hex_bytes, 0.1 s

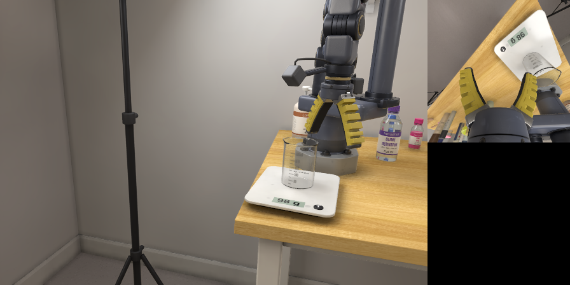R 201 138 551, 0 100 0, -37 0 93, 73. Camera 298, 0 27 96, 100 -2 0

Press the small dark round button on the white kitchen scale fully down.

80080080080080080001E
